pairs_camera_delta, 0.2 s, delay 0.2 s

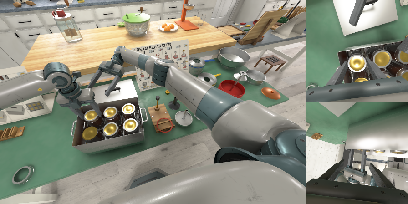R -279 -60 592, -38 86 -34, 92 31 -24, 100. L -321 67 599, 0 61 79, 98 -16 12, 73. Base. Camera 651, 0 -61 -79

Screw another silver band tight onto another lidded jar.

R: position x=+0 y=+0 z=+0 | L: position x=+1 y=+3 z=+3 rotation rx=-0.1 ry=+3.6 rz=+5.3 grip=-10 | base forward=+0 left=+0 turn_left=+0.0
